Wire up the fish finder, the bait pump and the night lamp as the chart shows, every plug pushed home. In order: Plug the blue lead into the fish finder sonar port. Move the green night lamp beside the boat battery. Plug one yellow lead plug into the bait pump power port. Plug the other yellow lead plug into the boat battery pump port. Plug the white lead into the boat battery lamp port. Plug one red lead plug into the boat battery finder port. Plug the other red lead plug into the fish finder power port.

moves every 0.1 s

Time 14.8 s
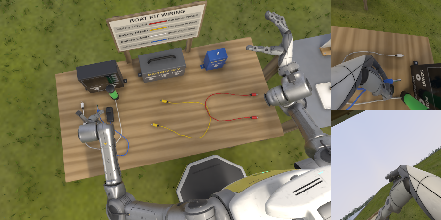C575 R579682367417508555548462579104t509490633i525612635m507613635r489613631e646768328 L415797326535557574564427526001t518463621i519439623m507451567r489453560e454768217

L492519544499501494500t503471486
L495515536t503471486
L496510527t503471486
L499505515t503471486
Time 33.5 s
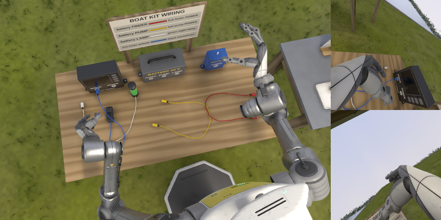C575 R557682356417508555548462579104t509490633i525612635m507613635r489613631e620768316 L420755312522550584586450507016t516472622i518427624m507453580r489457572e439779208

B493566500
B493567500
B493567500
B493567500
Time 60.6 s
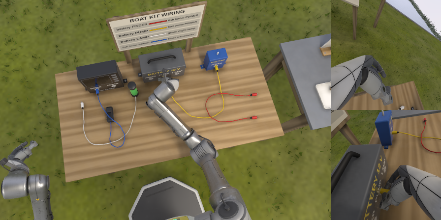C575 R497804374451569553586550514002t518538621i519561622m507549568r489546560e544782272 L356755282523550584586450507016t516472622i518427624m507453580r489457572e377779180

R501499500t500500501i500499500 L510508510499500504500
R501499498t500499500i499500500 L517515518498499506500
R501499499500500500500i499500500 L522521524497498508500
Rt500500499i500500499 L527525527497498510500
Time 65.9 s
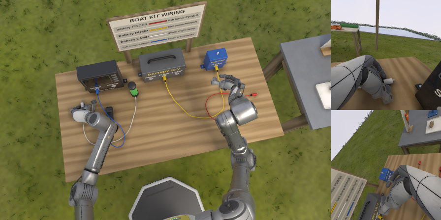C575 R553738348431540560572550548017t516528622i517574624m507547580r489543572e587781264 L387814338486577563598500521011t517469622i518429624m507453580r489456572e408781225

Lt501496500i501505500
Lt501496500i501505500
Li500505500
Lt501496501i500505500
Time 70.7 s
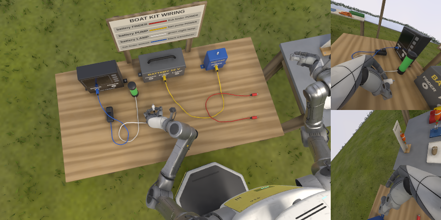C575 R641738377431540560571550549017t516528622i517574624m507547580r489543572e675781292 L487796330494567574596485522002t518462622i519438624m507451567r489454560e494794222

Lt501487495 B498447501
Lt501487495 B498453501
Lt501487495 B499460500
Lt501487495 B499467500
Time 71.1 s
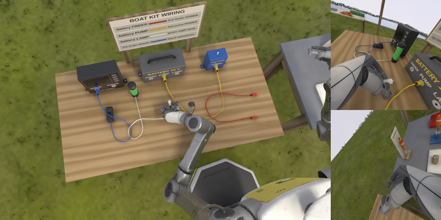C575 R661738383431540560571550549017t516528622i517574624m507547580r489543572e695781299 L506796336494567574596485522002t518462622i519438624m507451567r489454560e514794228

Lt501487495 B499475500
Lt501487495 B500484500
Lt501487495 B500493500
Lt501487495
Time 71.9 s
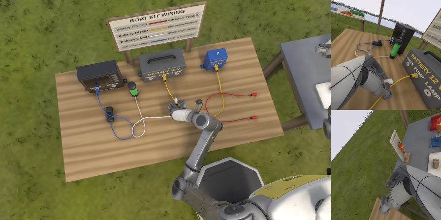C575 R667738385431540560571550549017t516528622i517574624m507547580r489543572e702781301 L513796339494567574596484522002t518462622i519438624m507451567r489454560e521794230

Lt501487495
Lt501487495
Lt501487495
Lt501487495
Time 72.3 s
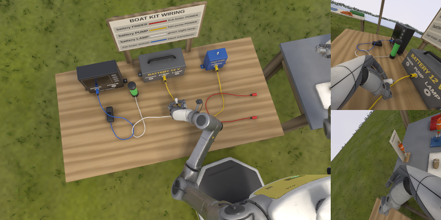C575 R667738385431540560571550549017t516528622i517574624m507547580r489543572e702781301 L513796339494567574596484522002t518462622i519438624m507451567r489454560e521794230

Lt501487495
L500500501500500499500t501487495
L502501507499500496500t501487495
L504502514498501492500t501487495
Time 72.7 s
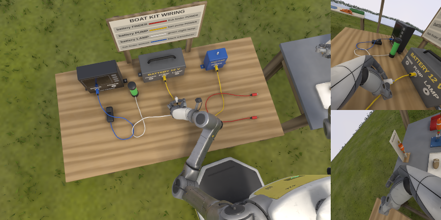C575 R667738385431540560571550549017t516528622i517574624m507547580r489543571e702781301 L514797341496568573596481522002t518462622i519438624m507451567r489454560e522794232

L506504521498502488500t500487495
L506505526498502485500t501484494i503517491
L506507531497502483500t502480492i504520488e506491530
L506507536497503483500t502477490i502523486
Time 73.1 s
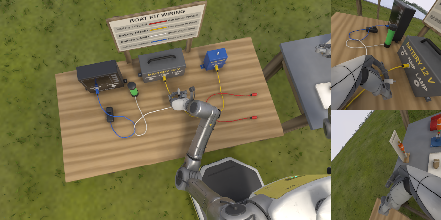C575 R667738385431540560572550549017t516528622i517574624m507547580r489543572e702781301 L517800353514570570590461521001t518462622i523439623m507451567r489454560e525792242

L503508539497503486500t503474487i499524484
L501508538498502490500t503471485i503527481
L498507531500501494500t504470485i505528480
L496504520t503470485e498490516
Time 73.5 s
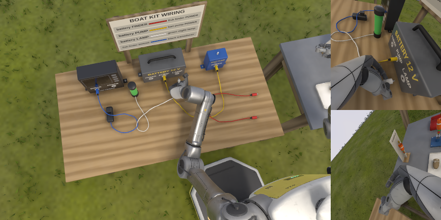C575 R667738386431540560572550549017t516528622i517574624m507547580r489543572e702781301 L518803367525569568584450519001t518462622i520439623m507451567r489454560e528787255

L497501508t504470485
Lt504470485
Lt503473488i505525484
Lt502479491i504520488m500500499r500499499
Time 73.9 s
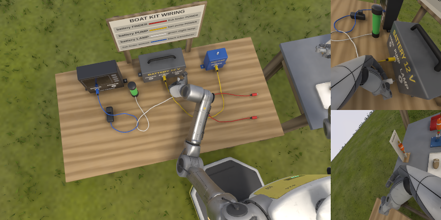C575 R667738385431540560571550549017t516528622i517574624m507547580r489543572e702781301 L517804370525568569584450519001t518462622i519439623m507451567r489454560e527786257

Lt502484494i503515492
Lt501486495i502514493
Lt501486495
Lt501485494m500500501r500500501
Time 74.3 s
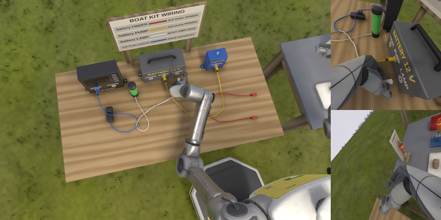C575 R667738385431540560571550549017t516528622i517574624m507547580r489543572e702781301 L517804370525568569584450519002t517462622i519439624m507451566r489453559e527786257

Lt501485494i503515492
Lt501485494
Lt501485494
Lt501485494r500501500
Lt501485494
Lt501485494
Lt501485494
Lt501485494
Lt501485494
Lt501485494
Lt501485494
Lt501485494
Lt502485494
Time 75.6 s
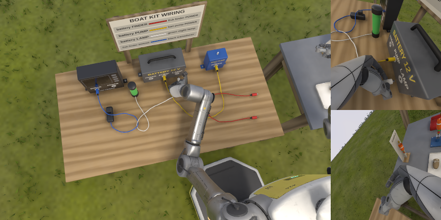C575 R667738385431540560571550549017t516528622i517574624m507547580r489543572e702781301 L517804370525568569584450519001t518462622i519438624m507451567r489454560e527786257

Lt502485494
Lt502485494
Lt502485494
L499499500t502485494
L498500502t502485494
L498500504t502485494
L498500504499500500500t502485494
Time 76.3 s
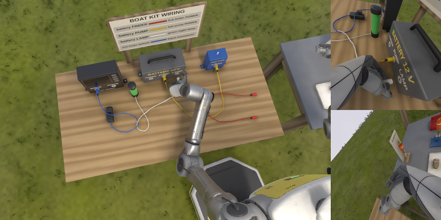C575 R667738385431540560571550549017t516528622i517574624m507547580r489543572e702781301 L517804371525568569584450519001t518462622i519438624m507451567r489454560e527785258

L499499504t502485494
L499499504t502485494
L498499504t502485494
L498499504t502485494
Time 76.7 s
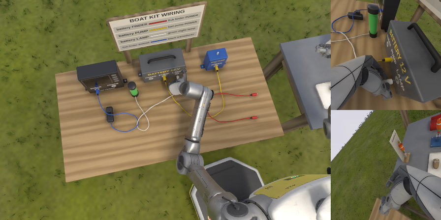C575 R667738385431540560571550549017t516528622i517574624m507547580r489543572e702781301 L516804373525569568584450520001t518462622i519438624m507451567r489454560e527784260

L498500503t502485494
L499500503t502485494
L499499504t502485494
L499498504t502485494
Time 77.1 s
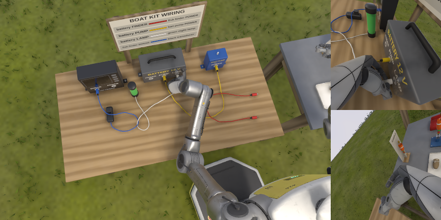C575 R667738385431540560571550549017t516528622i517574624m507547580r489543572e702781301 L516804375525569568584450520001t518462622i519439624m507451567r489454560e527783261

L499499504t502483494i503516491
L499499504t502480492i504519489
L499499504t503477490i504522487
Lt503475488i504524484
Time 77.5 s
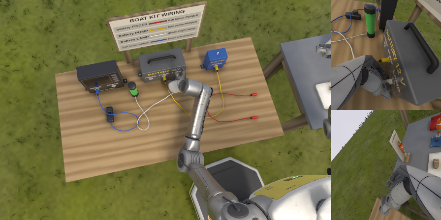C575 R667738385431540560571550549017t516528622i517574624m507547580r489543572e702781301 L516804376525569568584450520001t518462622i519439623m507451567r489454560e527782262

L499500503t503472486i506526482
L498500504t504469484i507528480
L498499504t504469485
L498499505t504469485
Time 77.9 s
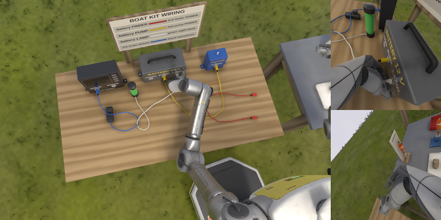C575 R668738385431540560571550549017t516528622i517574624m507547580r489543572e702781301 L516804376525569568585450520001t518462622i519439623m507451567r489454560e527782263

L498500506t504469485
L498500507t504469485
L498500506t504469485
L498500507t504469485
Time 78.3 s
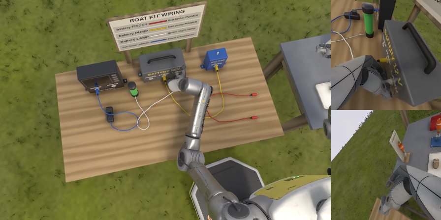C575 R668738385431540560571550549017t516528622i517574624m507547580r489543572e702781301 L515804377525569568585450520001t518463622i519440623m507451567r489454560e527781264

L498500507t504469485i506527481
Lt504469485
Lt504469485
Lt504469485
Lt503469485
L498500504t503473488i505523485m500501502r500500502
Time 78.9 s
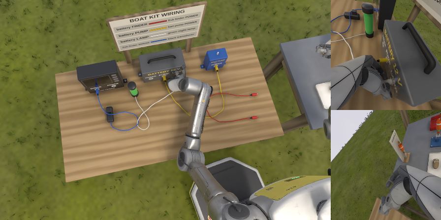C575 R668738385431540560571550549017t516528622i517574624m507547580r489543572e702781301 L515804378525569568584450520001t518463622i519440623m507451567r489454560e527781264

L499500501t501488495i502509494m500502506r500502505
L499500499t499504500i499492500m500502507r500501506
Lt498509501i498487501m500501510r500503508
Lt498510501i498486502r500501507
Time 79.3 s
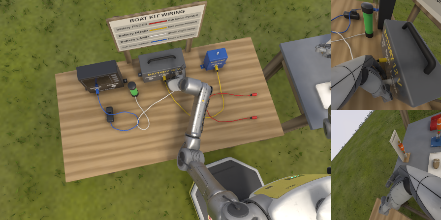C575 R667739386431540560571550549017t516528622i517574624m507547580r489543572e702781301 L515805378525569568584450520011t517469622i518430623m507453577r489456568e527781264

Lt499508501i499492501m500500505
Lt500502500i500499500r500500502
hold
L498494494i500501500
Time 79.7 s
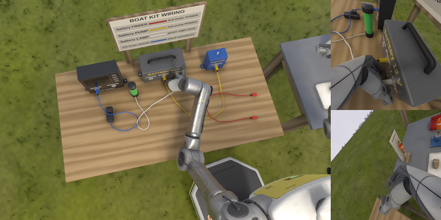C575 R668738385431540560571550549017t516528622i517574624m507547580r489543572e702781301 L515804377525569568584450520017t516473622i518426623m507453580r489457571e527781263

L497486487501501501500t500499500e492502493
L504482482503505502500e490506486
L516483479505510505500
L528487481507514506500
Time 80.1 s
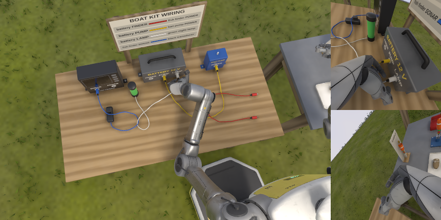C575 R667738385431540560571550549017t516528622i517574624m507547580r489543572e702781301 L520797370528567569588454509016t516472622i517427623m507453580r489457571e524784257

L533492486509515506500
L536497490509516506500
L536499491508517506500e497509480
L536499490508518505500e494506482
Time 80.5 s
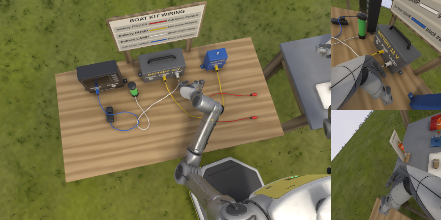C575 R668738385431540560571550549017t516528622i517574624m507547580r489543572e702781301 L535796366538562569591463483016t516472622i517427623m507453580r489457571e525790248

L535499490507518504500e494505483
L535499491507518504500e494503487
L534499491506518504500
L534499492505519504500
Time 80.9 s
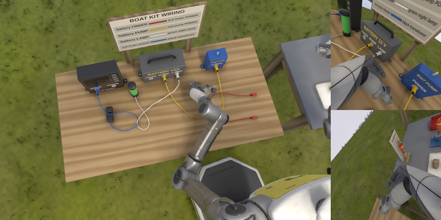C575 R667738385431540560571550549017t516528622i517574624m507547580r489543572e702781301 L551796363551559562585472457016t516472622i517427623m507453580r489457571e522791242

L533498492504519504500
L533499492504519503500
L533499492504519503500e488495500
L533499492504519504500e487493503
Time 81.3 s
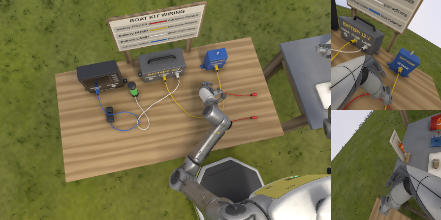C575 R667738385431540560571550549017t516528622i517574624m507547580r489543572e702781301 L566796359563559550572479434016t516472622i517427623m507453580r489457571e519791240

L532498493504519504500e488492506
L532498493504519504500e489491508
L532498493504519504500e489490511
L533498493504519505500e490489514
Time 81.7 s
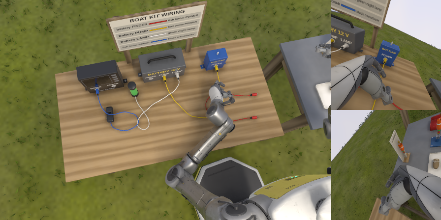C575 R667738385431540560571550549017t516528622i517574624m507547580r489543572e702781301 L581796356571562535552488416016t516472622i517427623m507453580r489457571e515787243

L533497493503519505500e490487517
L533498493503518506500e492486519
L533499494503518506500
L534502494503518506500
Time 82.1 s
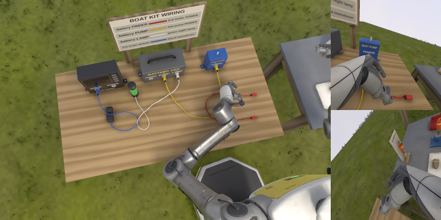C575 R667738385431540560571550549017t516528622i517574624m507547580r489543572e702781301 L595796353572567519529496404016t516472622i517427623m507453580r489457571e512782250

L536506495504517507500
L532511497503513507500
L524515499501507505500
L513513499500503503500
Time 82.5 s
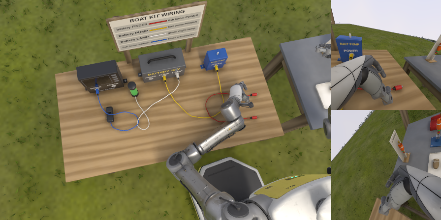C575 R668738386431540560571550549017t516528622i517574624m507547580r489543572e702781301 L607802352568573510514500401016t516472622i517427623m507453580r489457571e516780257

L505506499
hold
hold
L501499499500499501500
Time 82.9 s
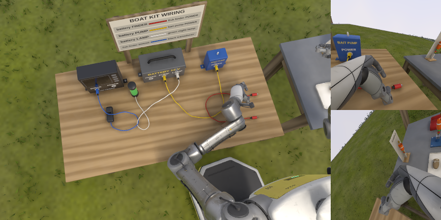C575 R667738385431540560571550549017t516528622i517574624m507547580r489543572e702781301 L608803352568573510514500401016t516472622i517427623m507453580r489457571e517781257

L508503500500498502500
L516509501499498503500
L520514501499498503500
L519515502500498503500e521506505
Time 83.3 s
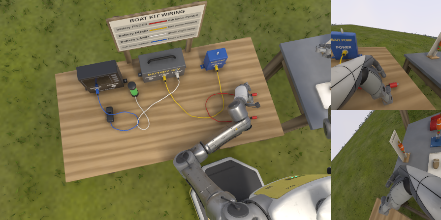C575 R668738385431540560571550549017t516528622i517574624m507547580r489543572e702781301 L614807353564576510516500401016t516472622i517427623m507453580r489457571e524783259

L514516501500498502500e517505503
L510515500
L506512499
L504508500
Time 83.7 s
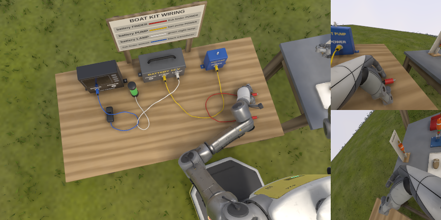C575 R667738385431540560571550549017t516528622i517574624m507547580r489543572e702781301 L618813353563577511517500402016t516472622i517427623m507453580r489457571e529785259

L502504500
L500502499
hold
Lt500499501i500501500
Lt501496501i501505501
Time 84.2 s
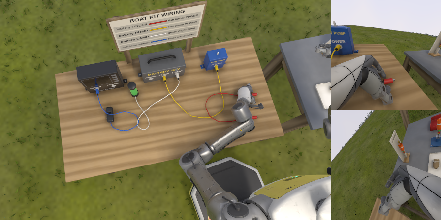C575 R667738385431540560571550549017t516528622i517574624m507547580r489543572e702781301 L619814353563577511517500402015t516471622i518427623m507453580r489457571e530786259

hold
Lt501496500i501505500
Lt501496501i500506500
hold
